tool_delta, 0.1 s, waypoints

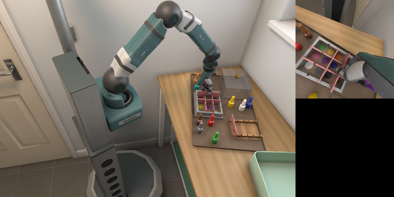R 335 833 878, 57 80 -20, -75 60 27, 0, tips 37 51 118, 21 48 121, 5 41 64. Base. Camera 908, -2 71 70, 100 2 0

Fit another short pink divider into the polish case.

R501502503t492502500i501501501m500499500 B500500500
